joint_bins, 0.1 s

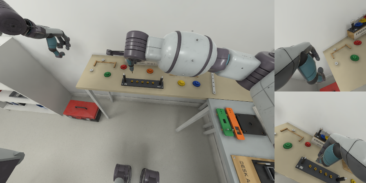R joints 102 25 -84 119 37 -91 89, 641 108 149, 4 9 -100, 100 5 5, 0, tips 21 46 153, 25 68 155, 9 55 84. L joints 83 88 -57 118 66 -59 39, 639 490 205, 1 1 -100, -100 -5 -1, 18, tips 24 -31 133, 26 -85 136, 9 -54 93. Torso joints 436. Base. Camera 205 11 576, 53 8 -84, 15 -99 0

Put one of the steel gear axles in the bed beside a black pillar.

128 128 128 128 128 128 128 0 128 128 128 128 128 128 128 128 128 128 128 128 128 128 128 128 38 128 128 128 128 128 128 128 128 128 128 128 128 128
